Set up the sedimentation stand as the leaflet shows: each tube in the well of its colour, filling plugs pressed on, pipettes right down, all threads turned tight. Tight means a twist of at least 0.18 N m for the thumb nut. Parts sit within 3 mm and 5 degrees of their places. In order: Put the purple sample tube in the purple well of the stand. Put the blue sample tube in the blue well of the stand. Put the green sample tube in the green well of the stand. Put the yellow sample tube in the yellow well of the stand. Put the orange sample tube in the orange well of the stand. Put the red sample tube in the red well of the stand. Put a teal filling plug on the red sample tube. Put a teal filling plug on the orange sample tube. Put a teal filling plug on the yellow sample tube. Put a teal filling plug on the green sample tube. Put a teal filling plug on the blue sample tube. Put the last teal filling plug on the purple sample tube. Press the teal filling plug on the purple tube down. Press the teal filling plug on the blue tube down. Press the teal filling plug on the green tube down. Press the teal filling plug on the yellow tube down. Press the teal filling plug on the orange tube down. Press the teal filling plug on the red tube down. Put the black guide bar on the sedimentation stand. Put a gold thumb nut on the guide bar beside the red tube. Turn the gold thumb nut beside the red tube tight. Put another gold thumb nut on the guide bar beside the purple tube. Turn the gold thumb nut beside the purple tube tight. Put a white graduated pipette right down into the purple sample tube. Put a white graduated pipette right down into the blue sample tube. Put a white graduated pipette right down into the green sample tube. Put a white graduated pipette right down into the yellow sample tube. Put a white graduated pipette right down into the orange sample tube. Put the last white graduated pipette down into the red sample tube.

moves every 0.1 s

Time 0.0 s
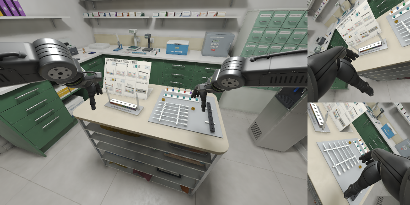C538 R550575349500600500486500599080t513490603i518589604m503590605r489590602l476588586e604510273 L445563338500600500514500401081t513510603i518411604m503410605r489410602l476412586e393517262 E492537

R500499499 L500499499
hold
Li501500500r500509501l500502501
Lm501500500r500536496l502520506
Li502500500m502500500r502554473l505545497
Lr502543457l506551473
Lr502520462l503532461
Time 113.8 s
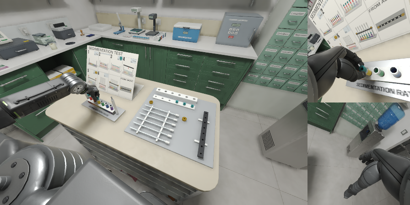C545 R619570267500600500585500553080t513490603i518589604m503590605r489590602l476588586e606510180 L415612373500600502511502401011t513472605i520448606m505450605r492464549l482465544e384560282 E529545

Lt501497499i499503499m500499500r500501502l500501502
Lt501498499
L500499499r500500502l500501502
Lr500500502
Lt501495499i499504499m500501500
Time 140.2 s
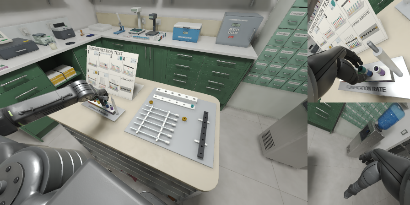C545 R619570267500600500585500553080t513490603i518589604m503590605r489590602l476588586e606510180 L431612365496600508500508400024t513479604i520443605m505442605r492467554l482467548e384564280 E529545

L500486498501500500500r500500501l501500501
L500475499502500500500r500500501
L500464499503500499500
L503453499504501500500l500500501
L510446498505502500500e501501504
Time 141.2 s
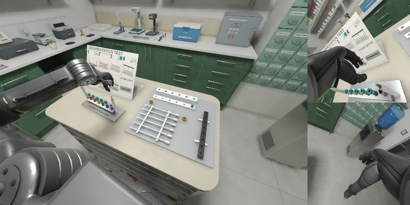C545 R619569267500600500585499553080t513490603i518589604m503590605r489590602l476588586e606510180 L447586366498598520492519402024t513479604i520443605m505442606r492466556l482467550e386560289 E529545

L570499502502514499500
L570505502500516499500
L570510502499517499500
L570513502497517500500
L569516502496517500500e540479545
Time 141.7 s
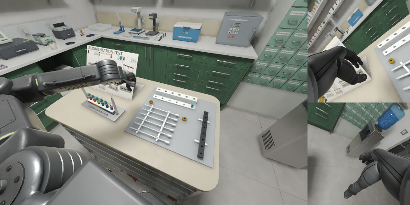C545 R619569267500600500585499553080t513490603i518589604m503590605r489590602l476588586e606510180 L475588367503598520472520406024t513479604i520443605m505442606r492466556l482467550e397551307 E529545

L569518502496516500500e545480544
L568519503496516500500e548482541
L568520502496517501500e550486538
L568520502496517501500e553490535
L568520503496517501500e557492532
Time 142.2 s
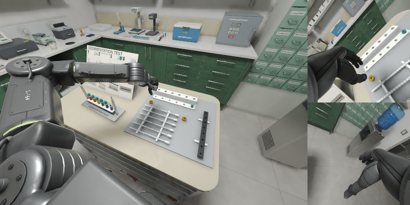C545 R619570267500600500585499553080t513490603i518589604m503590605r489590602l476588586e606510180 L503596368504599513451513414024t513479604i520443605m505442606r492466556l482467550e416544324 E529545

L568521503496516501500
L568521503497516501500
L568521503497516501500
L568520503497516502500
L568520503497517502500
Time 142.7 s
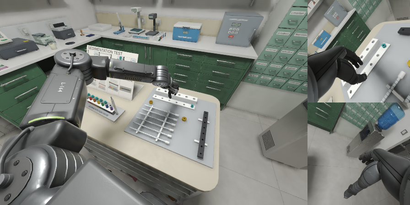C545 R619570267500600500585499553080t513490603i518589604m503590605r489590602l476588586e606510179 L530604369503600506433507426024t513479604i520443605m505442606r492466556l482467550e440544334 E529545

L568520503497517502500e569509508
L567522503497516502500
L561526503497514502500
L553530503498512501500
L537534502499509500500
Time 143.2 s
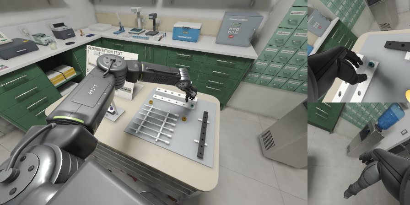C545 R619570267500600500585500553080t513490603i518589604m503590605r489590602l476588586e605510179 L555614370500600500419500442024t513479604i520443605m505442606r492466556l482467550e467550335 E529545

L522535502
L509530501
L502522501
L499513501
hold
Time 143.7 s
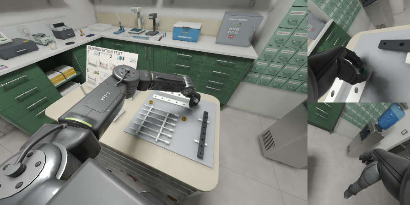C545 R619570267500600500585500553080t513490603i518589604m503590605r489590602l476588586e605510179 L561625371500600500416500446024t513479604i520443605m505442606r492466556l482467550e474558334 E529545

hold
hold
hold
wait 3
L497499500
hold
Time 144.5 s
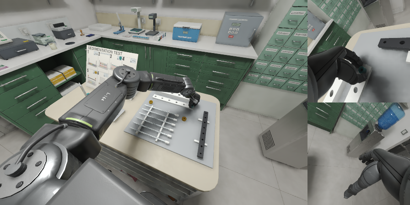C545 R619570267500600500585500553080t513490603i518589604m503590605r489590602l476588586e605510179 L561626371500600500416500445024t513479604i520443605m505442606r492466556l482467550e474558334 E529545

hold
hold
hold
Lt500495500i500504500m500506500
hold
Li500504500m500506499
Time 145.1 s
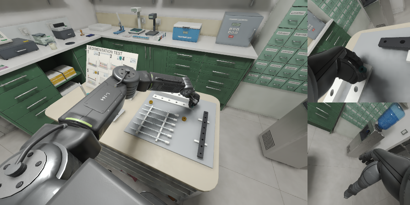C545 R619570267500600500585500553080t513490603i518589604m503590605r489590602l476588586e605510179 L561626371500600500416500445017t513476604i520445605m505446606r492466556l482467550e474558334 E529545

Lm500501499
Lt500496499m500503499r500500499
Lt501491498i500504499m500504499r500500497l500500498
L499496499t500494498i500503499m500503499
L499489499t500497499l501500498
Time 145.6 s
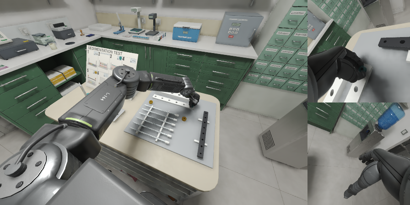C545 R619570267500600500585500553080t513490603i518589604m503590605r489590602l476588586e605510179 L561626371500600500416500445011t513472604i520447605m505450605r492466553l482467548e474558334 E529545

Re500498502 L496479499t500496499i499503499r500500498l501500498e496486502
L491469498500499499500t501494498i499503499m500502499r500500498
L479464497501496498500r500500498l500500498
L462463495502492497500i500504499m500503499r500500498l500500498
L447467494503488495500t501493498r500500498
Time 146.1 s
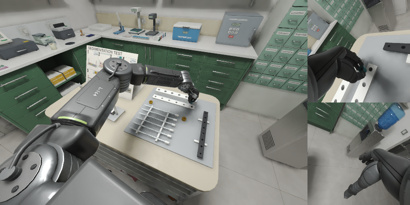C545 R619570267500600500585500553080t513490603i518589604m503590605r489590602l476588586e605510179 L556615371502600501418502443011t513472604i520447605m505450604r492467551l482467546e466550335 E529545

L436471493504486494500t501492498i499505499m500504499r500500498l500499498
L431475492504485494500t501491498i499505499r500499498
L430477492504485494500m500504498e427490489
L430478492504485494500t501491497i499506498m500505498l500499499
L430479491505485494500i499507498r500499499
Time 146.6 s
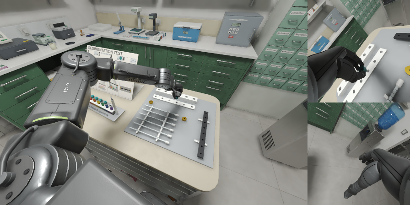C545 R619570267500600500585500553080t513490603i518589604m503590605r489590602l476588586e605510179 L530604368509599509432513428010t513472604i520448605m505451604r492466548l482465544e438545333 E529545

L430479491505485495500
L430479491505484495500
L430479492505484495500
L430480492506484496500
L430480492506485496500t501490497i499505498r499499499
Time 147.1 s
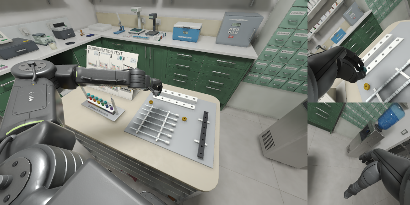C545 R619570267500600500585500553080t513490603i518589604m503590605r489590602l476588586e606510179 L503596366514597519450523417010t513472604i520449605m505451604r492465547l482465543e412548321 E529545

L430480491506485496500
L430480491506484497500
L430481491507484497500
L430483492506484498500
L430486492506484498500e466523439
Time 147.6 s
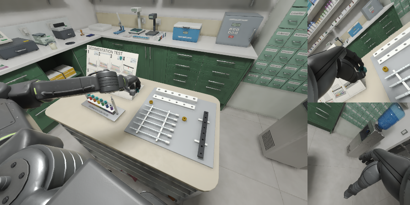C545 R619570267500600500585500553080t513490603i518589604m503590605r489590602l476588586e606509180 L476588363514594530469533411010t513472604i520448605m505451604r491464547l482465543e392554300 E529545

L429488492505484499500
L429491491503485499500
L430498492500487500500
L432507493496490500500
L443522494494493501500e492512455
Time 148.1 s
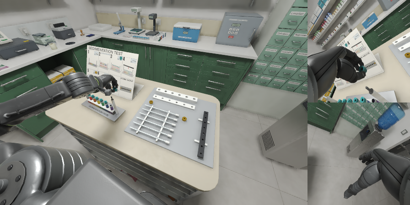C545 R619570267500600500585500553080t513490603i518589604m503590605r489590602l476588586e606509180 L448586361509593535487536408010t513472604i520448605m505451604r491464547l482465543e383563276 E529545

L461538496493496501500e496509471
L479548497493498501500
L490549499494499501500
L496541499495499501500
L499531499
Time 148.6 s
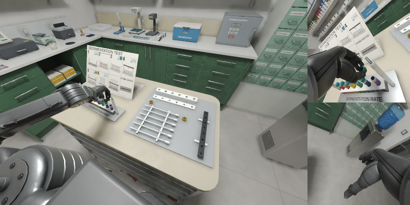C545 R619570267500600500585500553080t513490603i518589604m503590605r489590602l476588586e606509180 L438603360507596527490528405010t513472604i520448605m505451604r491464547l482465543e382565269 E529545

L500520499
L500511499
hold
hold
hold
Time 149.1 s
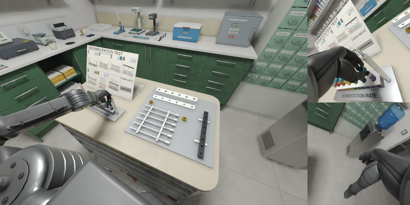C545 R619570267500600500585500553080t513490603i518589604m503590605r489590602l476588586e606509180 L438608360507596526490527404010t513472604i520448605m505451604r491464547l482465543e382565270 E529545

hold
hold
hold
L501499499
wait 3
L499503498502500499500
L499506497504500498500
L499507497
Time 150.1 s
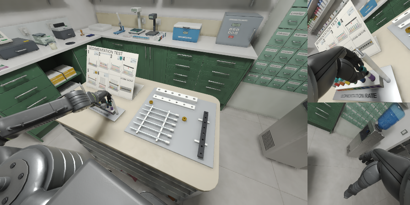C545 R619570267500600500585500553080t513490603i518589604m503590605r489590602l476588586e606509180 L438609360507596528491528405010t513472604i520448605m505451604r491464547l482465543e382565270 E529545

L499505497
L499503497
L499502497
L500502496
L500501497499500500500
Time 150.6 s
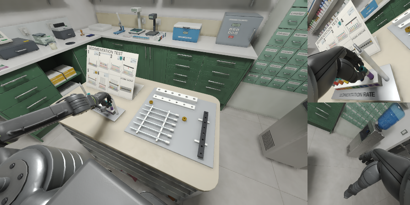C545 R619570267500600500585500553080t513490603i518589604m503590605r489590602l476588586e606509180 L438610359508595529491530405010t513472604i520448605m505451604r491464547l482465543e382566268 E529545

L500501500494500502500t502490498i498506499m500505498
L500501503487500504500
L501502506482500505500e503486530
L503502507481501505500
L502501505486501504500t500493498i499504498m500503499
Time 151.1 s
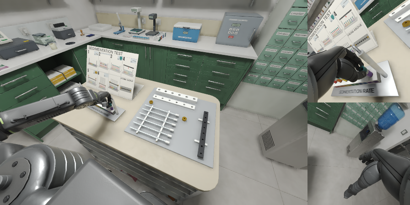C545 R619570267500600500585500553080t513490603i518589604m503590605r489590602l476588586e606509180 L438611360504599514490514402010t514473605i520448606m505452604r491464547l482465543e382562276 E529545

L501499502492500502500t500496498i499503498m500501499r500500501
Lt499497499i500502499m500501500r500500502l501501501
L500499499l501501502
Lt500492498i500504499m500503499
Lt500489497i499506499m500505498l500499500
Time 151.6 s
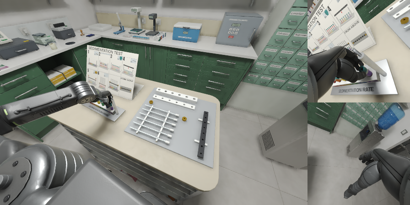C545 R619570267500600500585500553080t513490603i518589604m503590605r489590602l476588586e606509180 L438611360503600507490507401011t513473604i520448605m505451605r491464549l482466545e383561279 E529545

Lt500492498i499504499m500503498r500500499l500500499
Lt500498500i500501500m500501500
Lt500501500i500499500m500499500r500501500l500501500
Lt500502500i500498500m500498500r500500501
Lt500502500i500498500m500498500
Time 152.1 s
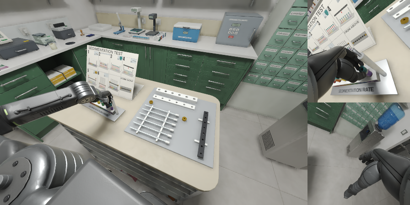C545 R619570267500600500585500553080t513490603i518589604m503590605r489590602l476588586e606509180 L438611360503600507490507401013t513474605i520447605m505450605r491465549l482466544e383561279 E529545

Lt500503500i500497500m500497500
Lt500504500i500496500m500495500
Li500498500m500494500r500500502l501501503
Li500499500
Lr500502503
